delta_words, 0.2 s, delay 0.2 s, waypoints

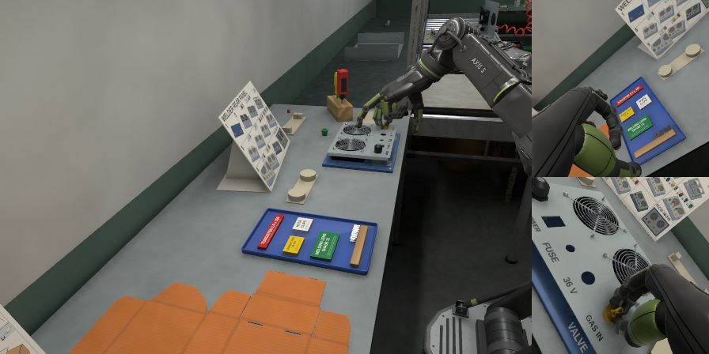R 437 623 1557, -3 100 -1, -99 -3 -15, 8, tips 7 37 123, 24 62 126, 5 59 124, -10 43 55, -21 41 51. L 276 361 889, 1 100 0, 93 -1 -37, 61, tips 14 -6 125, 19 -31 88, 4 -132 119, -9 -33 67, -19 -34 62. Base. Camera 690, -3 47 88, 100 7 0

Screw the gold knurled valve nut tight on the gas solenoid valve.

R right 1 down 1 near 3 cw 5 close 8t513519493i497486495m500492496r500500500l500500500 L right 0 tipaway 0 open 1t500499500i500500500r500500500l501500500 B500500500
